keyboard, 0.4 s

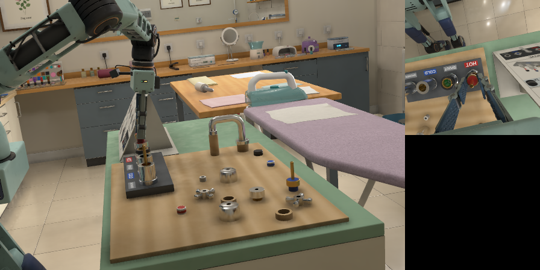R -220 319 1411, -16 99 -4, -24 0 97, 31. Base. Camera 436, -2 24 97, 99 10 0

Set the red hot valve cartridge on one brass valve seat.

> d1 f9 x9
